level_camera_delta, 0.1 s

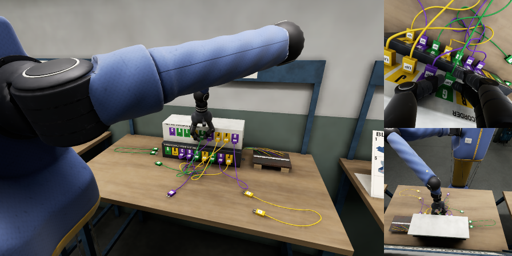R 48 501 1086, 3 97 26, -100 4 -6, 15, tips 0 -18 174, 15 19 177, -15 19 177. Base. Camera 667, -1 38 92, 100 2 0

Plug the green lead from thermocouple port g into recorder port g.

R501500502501500500485t500517493i500484494m500483493 B500500500
